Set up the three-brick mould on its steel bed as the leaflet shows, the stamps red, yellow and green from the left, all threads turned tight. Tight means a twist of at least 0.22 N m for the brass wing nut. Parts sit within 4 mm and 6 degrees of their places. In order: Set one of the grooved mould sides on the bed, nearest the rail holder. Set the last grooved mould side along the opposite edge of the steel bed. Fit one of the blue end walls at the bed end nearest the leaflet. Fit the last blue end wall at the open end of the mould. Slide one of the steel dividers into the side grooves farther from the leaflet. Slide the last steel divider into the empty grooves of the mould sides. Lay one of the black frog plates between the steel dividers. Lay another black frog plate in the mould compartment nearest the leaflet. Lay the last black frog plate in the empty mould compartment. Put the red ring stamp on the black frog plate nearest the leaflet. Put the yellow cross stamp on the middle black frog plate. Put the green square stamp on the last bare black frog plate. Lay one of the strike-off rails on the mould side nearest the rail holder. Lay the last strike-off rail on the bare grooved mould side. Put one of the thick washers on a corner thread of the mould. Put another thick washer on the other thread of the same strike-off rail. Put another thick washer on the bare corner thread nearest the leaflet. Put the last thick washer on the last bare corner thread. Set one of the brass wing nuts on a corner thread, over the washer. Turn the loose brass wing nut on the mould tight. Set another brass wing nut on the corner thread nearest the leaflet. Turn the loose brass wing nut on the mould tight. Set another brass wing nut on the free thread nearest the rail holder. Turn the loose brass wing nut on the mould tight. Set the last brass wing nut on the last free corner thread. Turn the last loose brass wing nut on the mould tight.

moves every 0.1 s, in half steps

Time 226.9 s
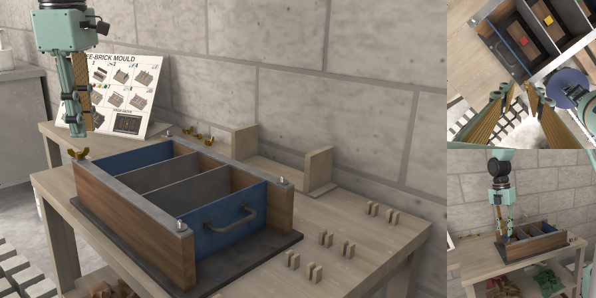C520 R422560463501600501491501400034e393380399

R568498595500476497500
R571514595503478497500
R568526595504480496500
R569532595504480496500
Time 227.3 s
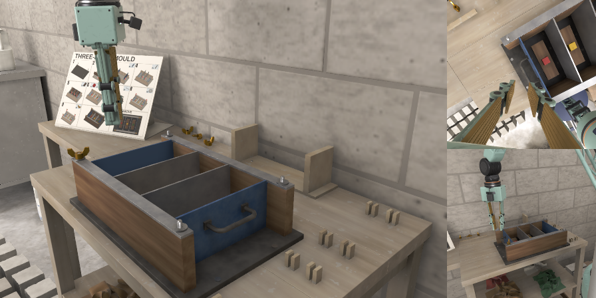C520 R435561482501600501507501400034e400388411

R567534594503480494500
R569532593504478493500
R567532594506478494500
R569534592506480494500
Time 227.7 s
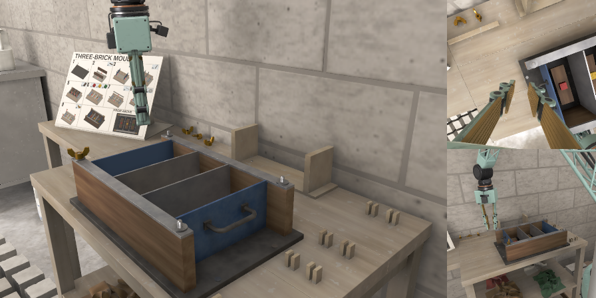C520 R449567501503600501522501402034e409399425

R568534595506480494500
R569534595506480494500
R568534595506480494500
R567536594506480494500
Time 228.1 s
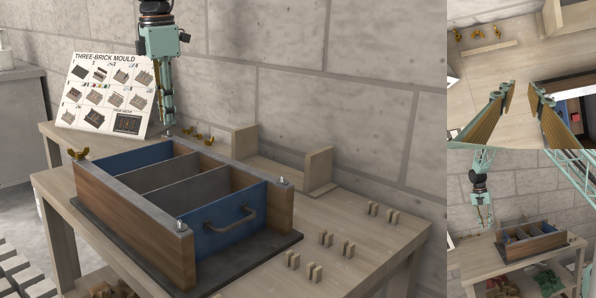C520 R462573520504600502535501406034e417413437

R567534594507480493500
R569534593506482492500
R566536590504484493500
R562536585506486494500
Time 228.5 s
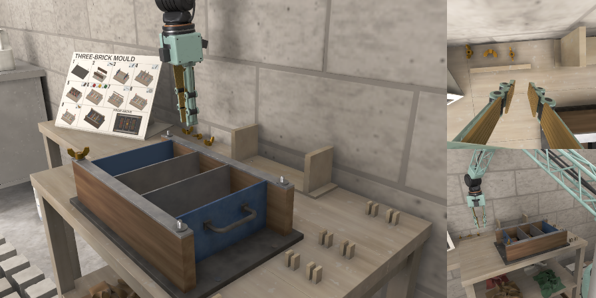C520 R474579536506600503546500411034e425430449

R553534571506486494500
R543532558506486494500
R534532548506486494500
R528530540506486494500
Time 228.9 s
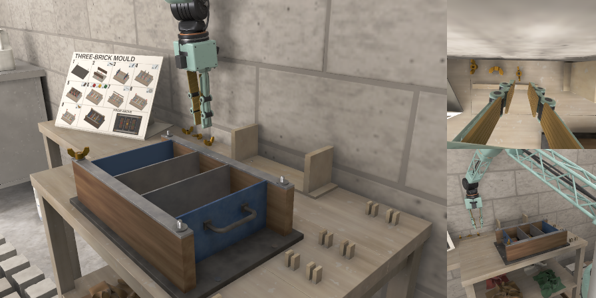C520 R484585550507600505554500416034e430443456

R521532527504488496500
R511530517504490496500
R506522509
hold
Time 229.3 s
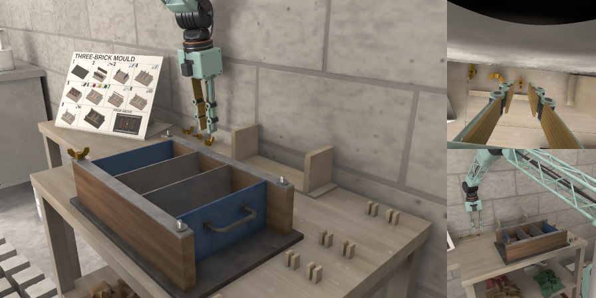C520 R488592555508599507561500421034e432449459

R500500500501500499500
hold
R500502500
R500510503499496501500
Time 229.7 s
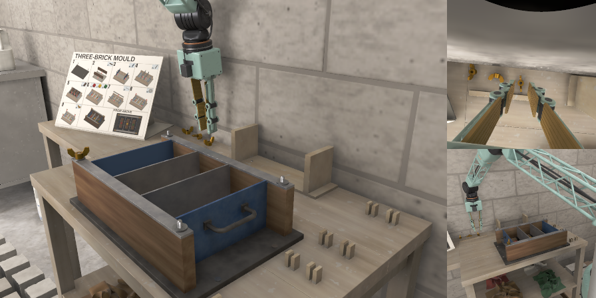C520 R488592555509599507561501421034e431448459

R501520504499492501500
R503528506497492500500
R504532504497492500500
R503534503
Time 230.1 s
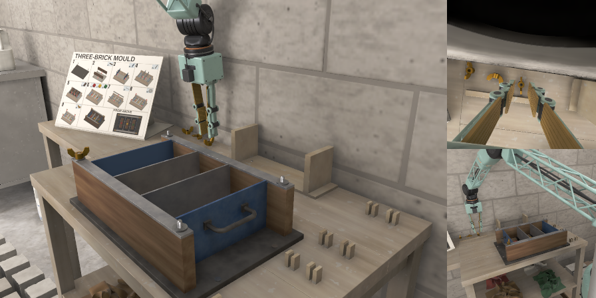C520 R488596556508600506565499424034e433453461

R501534501
R500528500
R500526500
R500514500
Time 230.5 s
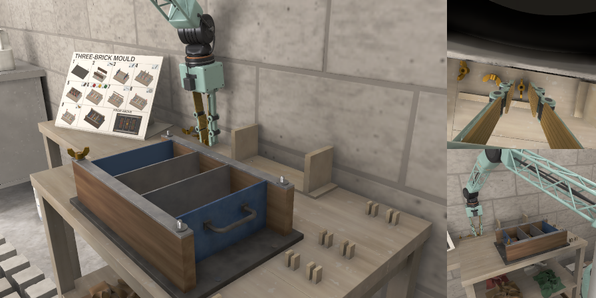C520 R488603556508600506566499425034e434457463

hold
hold
R500500500500500500476
hold
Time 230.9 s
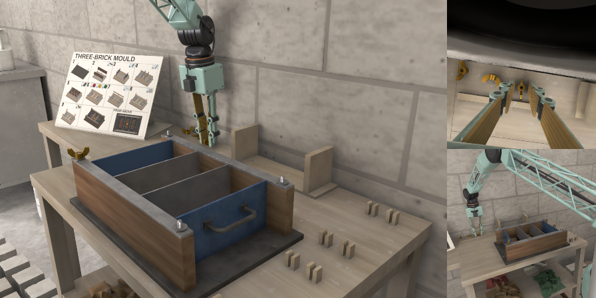C520 R488603556508600506566499425034e434457463

hold
hold
hold
hold
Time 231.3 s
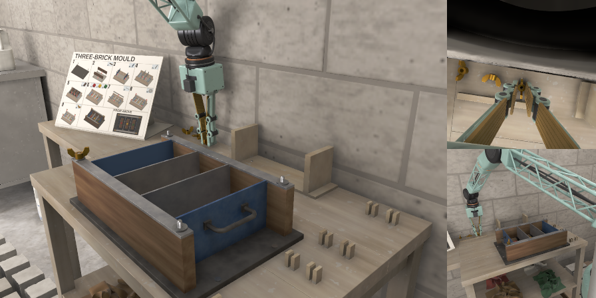C520 R488603556508600506566499425018e434457463

R500498500
R500488500
R500474500
R499448499
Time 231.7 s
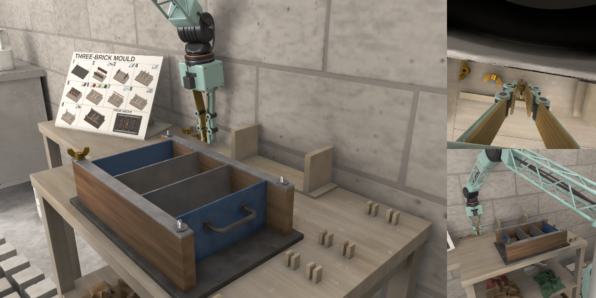C520 R488600556508600506566499425018e433456462

R496428496
R492410489
R487402479499500501500
R479412456
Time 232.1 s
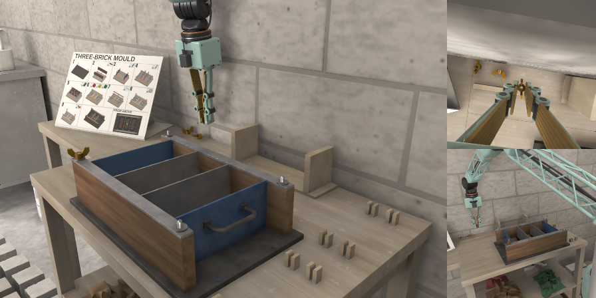C520 R487584554508599507566500425018e430444457

R472424435
R467444418
R463458408
R461472404
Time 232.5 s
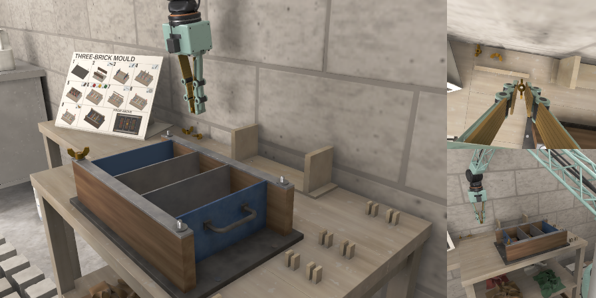C520 R479571536508599508566500425018e425425444

R460480402
R460486399
R460490399
R461492401
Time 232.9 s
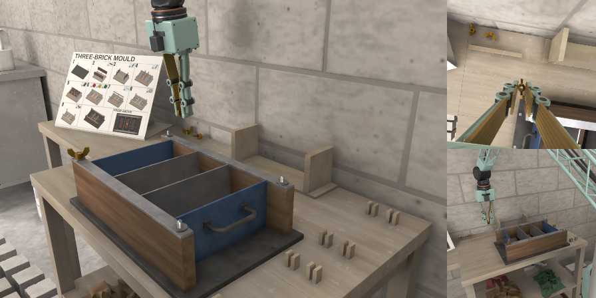C520 R471568516508599508566500425018e419410432

R461492401
R465496408
R468500419
R478508446
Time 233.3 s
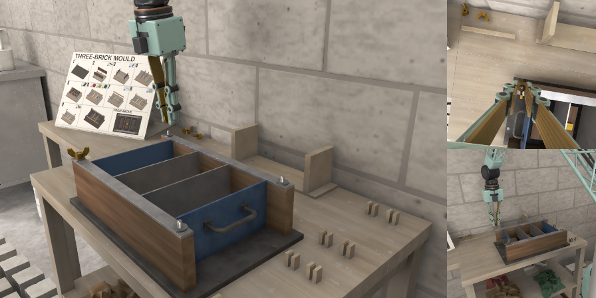C520 R464567498508599507566500425018e415400421

R486512469
R496510487
hold
hold
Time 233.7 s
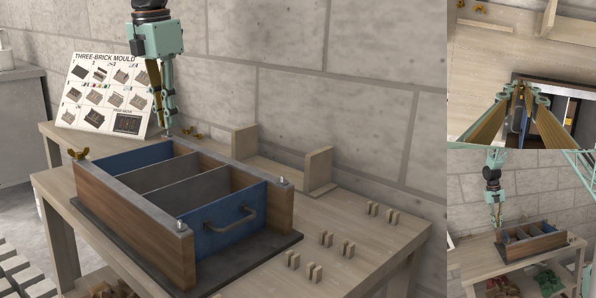C520 R463568495507600506566499425018e415399420

hold
hold
R500502500
R500506500
R500508500
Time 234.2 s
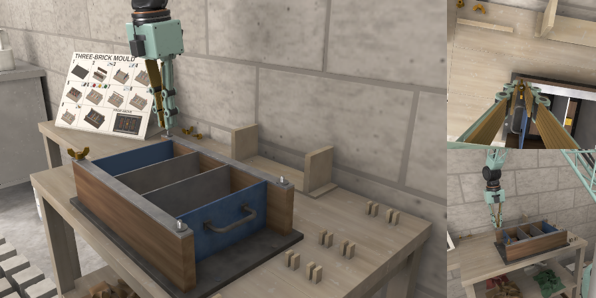C520 R463569495507600506566499425018e415399421

R500510500
R500510500
R501510501
R500508500
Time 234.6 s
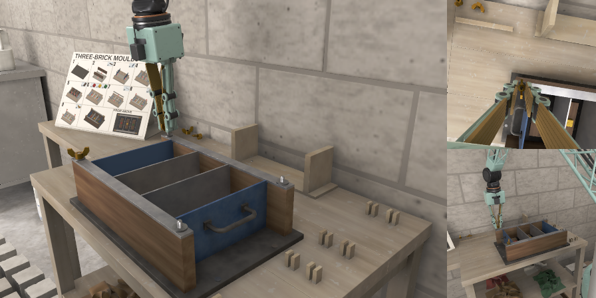C520 R463571495507600506566499425018e416400422

R500508500
R500506500500500500500
hold
hold
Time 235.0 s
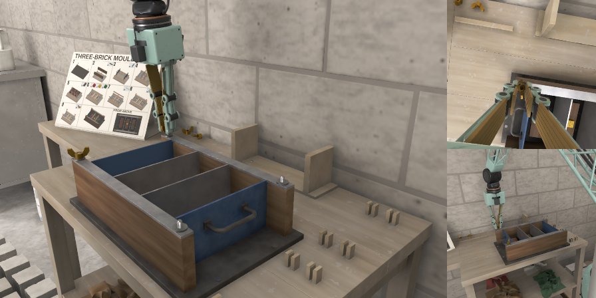C520 R463572495507600506566500425017e416401422

R500500500
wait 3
R500500500500500500530
hold
hold
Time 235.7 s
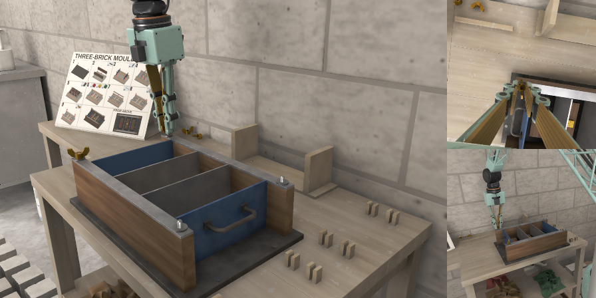C520 R463572495507600505566499425018e416401422

hold
hold
hold
R501500501
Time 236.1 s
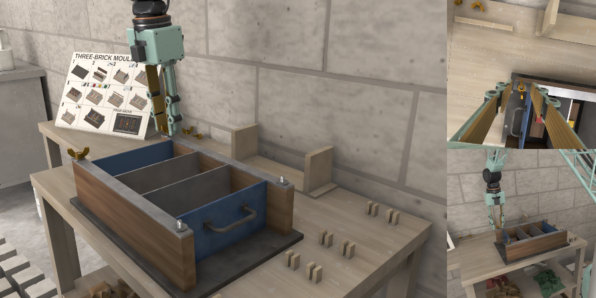C520 R463572495507600505566500425048e416401422

R520500511497494503500
R542500523496488504500
R559500515494484506500
R558500493494484506500
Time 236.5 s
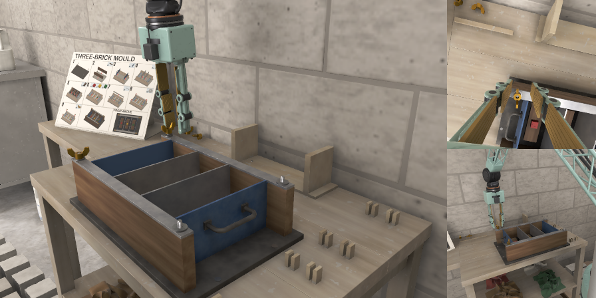C520 R470572498504600503571499429048e421405425

R550500474496484507500
R537502461497482506500
R510502456497482503500
R481500455497482500500
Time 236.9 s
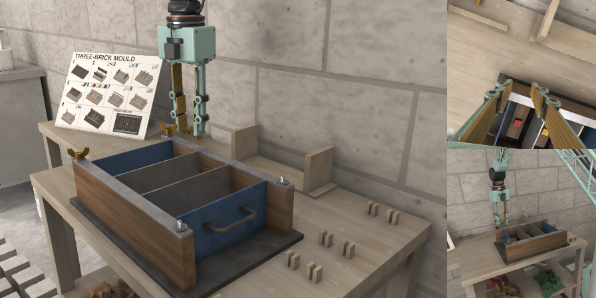C520 R478572492499600501579501439048e428406422

R465498456499484499500
R465498453499484499500
R462498470499482499500
R453502498499482501500
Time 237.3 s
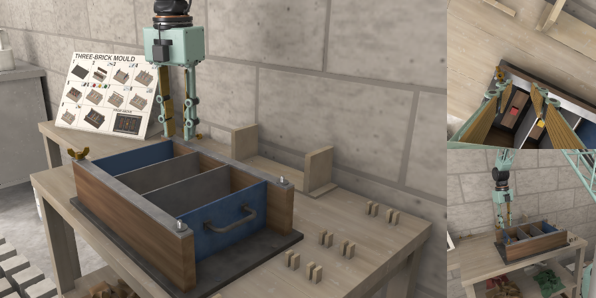C520 R471572483500600501586500449048e424401417

R450500526499482501500
R459500541499484501500
R483500551499484501500
R512502555499484501500
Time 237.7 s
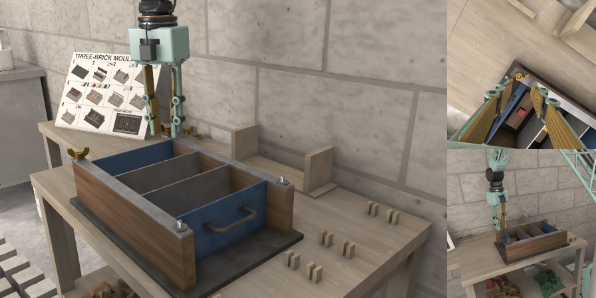C520 R463572489500600500591500458048e419402422

R526502558500482503500
R525502562501482501500
R532500547503484500500
R545500523501484499500
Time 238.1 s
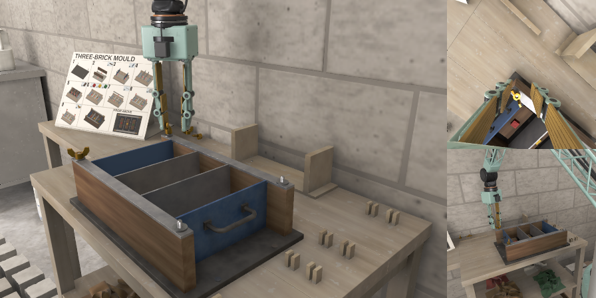C520 R468572502499600499596500471048e423408428

R557500498504484499500
R554502481504484499500
R533500462501484499500
R505500451501482499500
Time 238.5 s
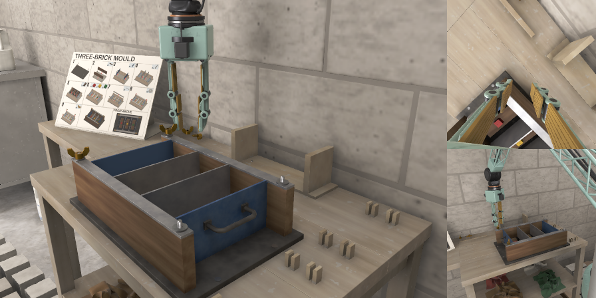C520 R478572499499600500598501483048e428410426

R491500445501482499500
R491498442499482499500
R481500457499484499500
R459500476497484500500
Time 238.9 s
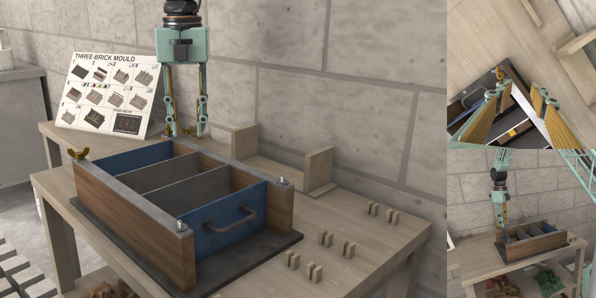C520 R476572488500600501600500495047e427404420

R445498498499484501500
R443500517497482500500
R462500535497482500500
R483500554499482501500
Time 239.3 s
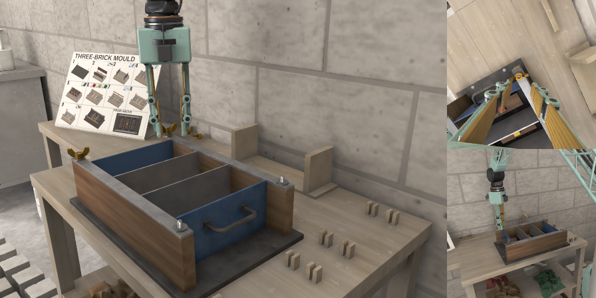C520 R466572490501600500600499508048e421402422

R497500565500484503500
R494502568500484503500
R505502559501484501500
R529502541503484500500
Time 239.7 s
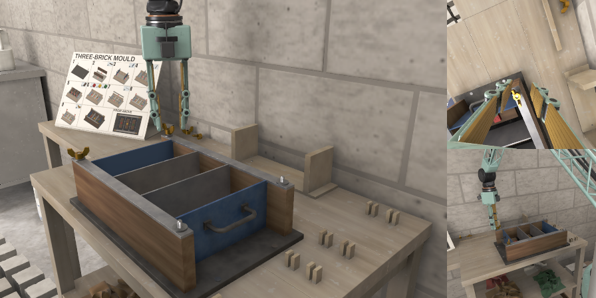C520 R465572502500600499598500518048e421408430

R552500522503482500500
R557500506503482500500
R544502482503484500500
R526500461503484500500
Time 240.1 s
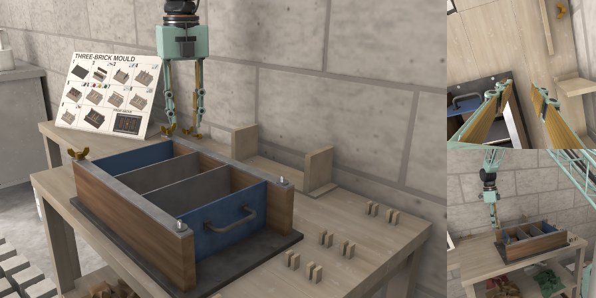C520 R475573505499600499595501532048e426412430

R517498446503484497500
R519498445500482497500
R502500451499482499500
R478500460497484500500
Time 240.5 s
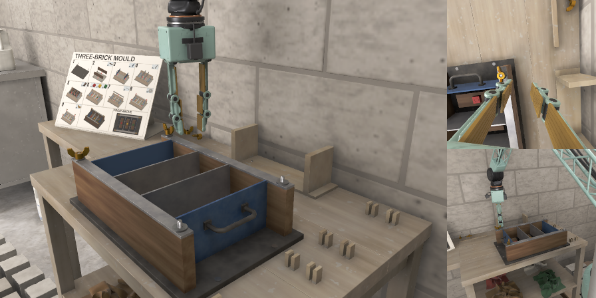C520 R478573495500600500590500543048e428407424

R452498474500484500500
R442500490499482499500
R449500514497482500500
R460500539499484501500
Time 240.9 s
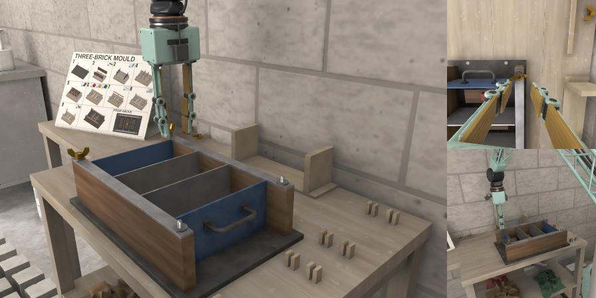C520 R468572492501600501584499554048e422404423

R467500555499484501500
R463500556499482501500
R478500555499482501500
R508502551501484501500
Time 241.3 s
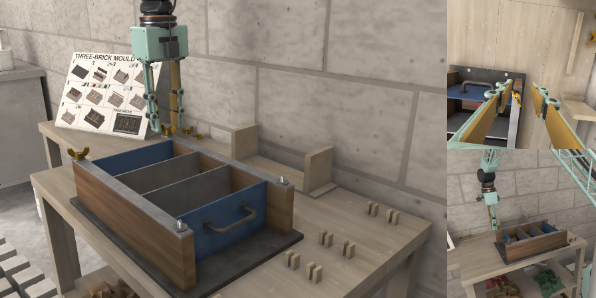C520 R461572503501600499577500564048e418407429

R535502544503484503500
R545502532501484501500
R547500505503484500500
R541502476503484500500
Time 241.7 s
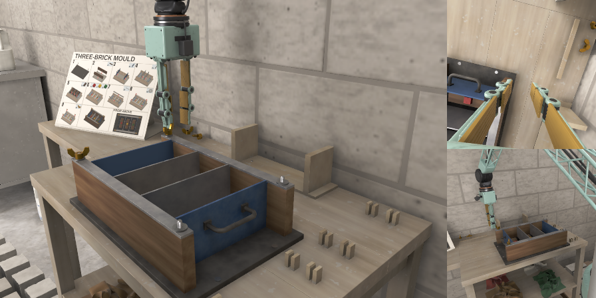C520 R469573509500600498569501572048e423412433

R543498461503482500500
R543498461501482499500
R524500459501482499500
R498500452499484499500
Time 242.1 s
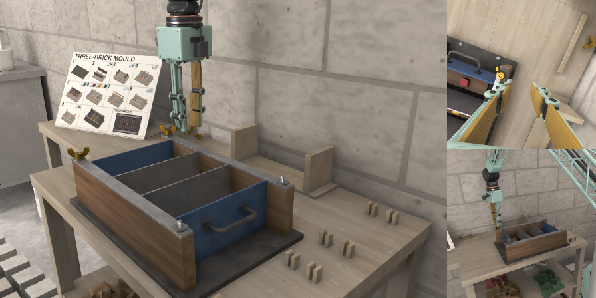C520 R477573502499600500559500580048e427410428

R469500454499484499500
R455500463499484499500
R449500488499482499500
R448500515499482501500
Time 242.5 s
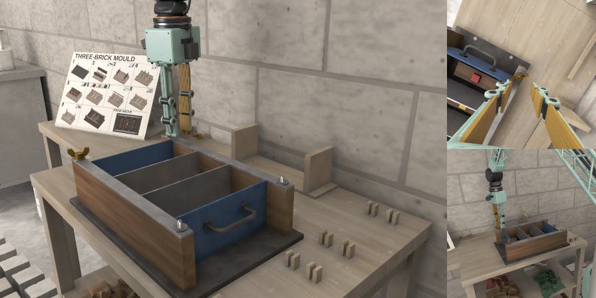C520 R469573494501600501549499587048e423405424

R460500519
R477502500499496501500
R492502491
hold
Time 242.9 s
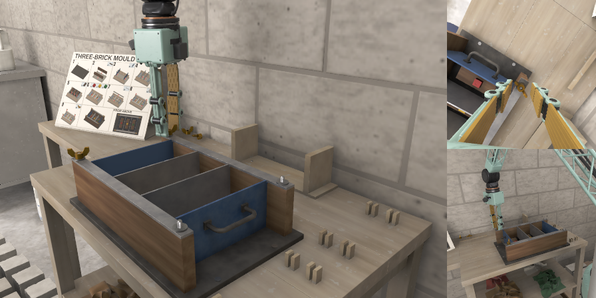C520 R464573496501600500545500590048e420404425

hold
hold
R500500500499500501460
hold
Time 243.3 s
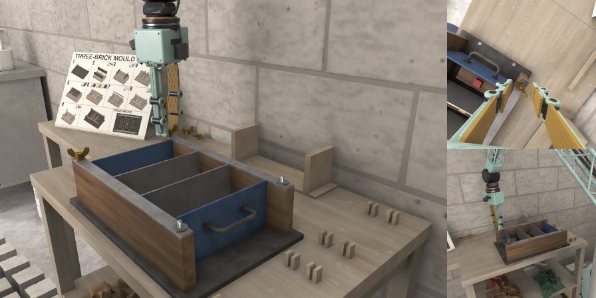C520 R464573496500600500545500589046e420405425

R500500500500500500500
hold
hold
hold
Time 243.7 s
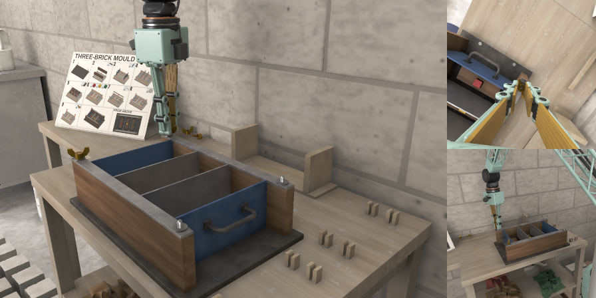C520 R464573496500600500545500589017e420404425

R500500500500502500500
R500500500500524500500
R500500500500554500500
R500500500500574500500
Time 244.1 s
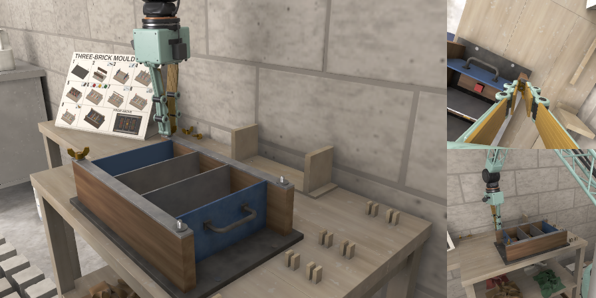C520 R464573496500600500560500580016e420404425

R500500500500578500500
R500500500500576500500
R500500500500576500500
R500500500500576500500
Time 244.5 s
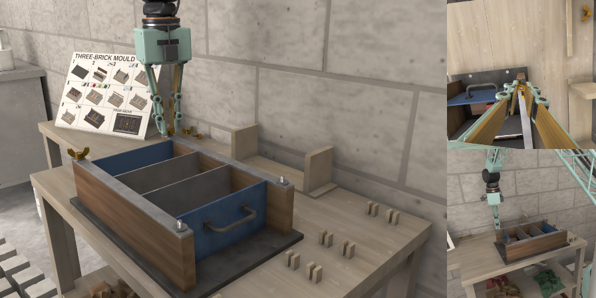C520 R464573496500600500593500537016e420404425

R500498500500576500500
R500498500500576500500
R500498500500576500500
R500498500500576500500
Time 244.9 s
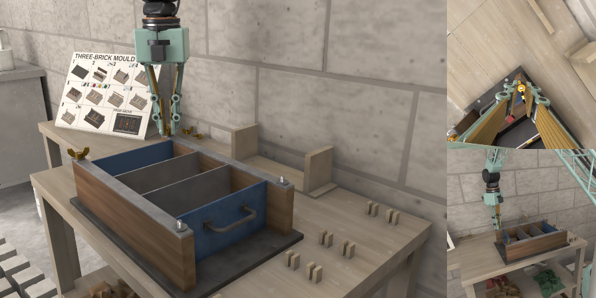C520 R464573496500600500599500490016e420404425

R500498500500576500500
R500498500500578500500
R500498500500578500500
R500498500500576500500
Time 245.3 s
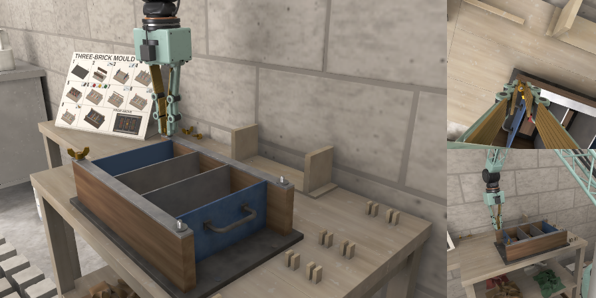C520 R464573496500600500575500434016e420404425

R500498500500576500500
R500498500500576500500
R500498500500576500500
R500498500500578500500
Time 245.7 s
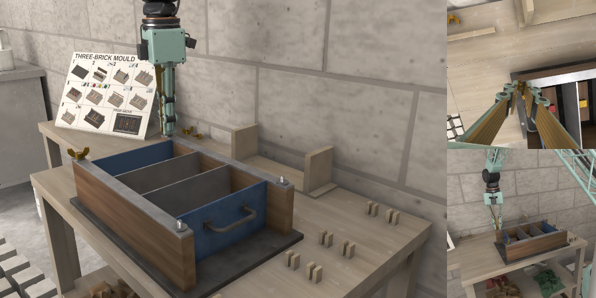C520 R464573496500600500531500405017e420404425

R500498500500578500500
R500498500500556500500
R500500500500488500500
hold
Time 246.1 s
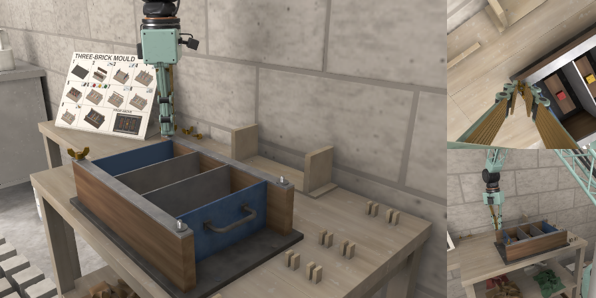C520 R464573496500600500503500400017e420405425

hold
hold
hold
R500500500500512500500
R500500500500526500500
